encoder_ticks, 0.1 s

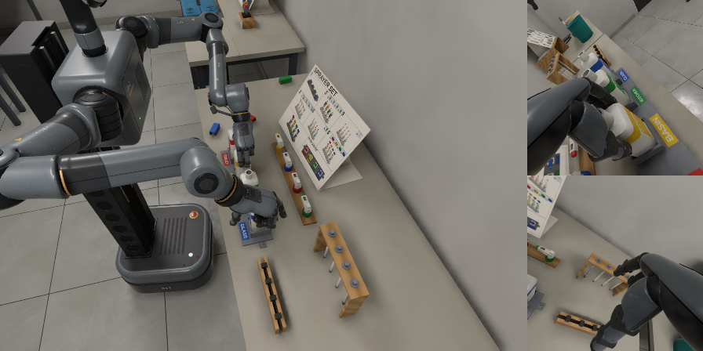R joints 86 128 -88 127 95 -49 20, 472 -468 1084, -1 -1 -100, 100 0 -1, 71, tips 17 -13 122, 29 105 124, 6 44 75, -13 39 69. L joints 70 47 -84 121 66 -42 12, 435 -77 885, 0 1 -100, -15 99 1, 49, tips 17 -11 124, 26 -77 125, 6 -77 124, -14 -43 56. Torso joints 645. Base. Camera 450 -871 1720, 5 64 -76, 100 -8 0
3029,3503,1048,3489,3125,1495,2273,71,17,-13,122,29,105,124,6,44,75,-13,39,69,2846,2586,1088,3422,2797,1574,2182,49,17,-11,124,26,-77,125,6,-77,124,-14,-43,56,645,0,0,2048

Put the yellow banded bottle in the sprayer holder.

3024,3455,1052,3455,3121,1500,2277,53,17,-2,124,27,89,123,6,43,75,-13,40,67,2847,2586,1089,3420,2799,1575,2179,37,17,-10,124,26,-77,125,6,-77,124,-13,-43,56,645,0,0,2048
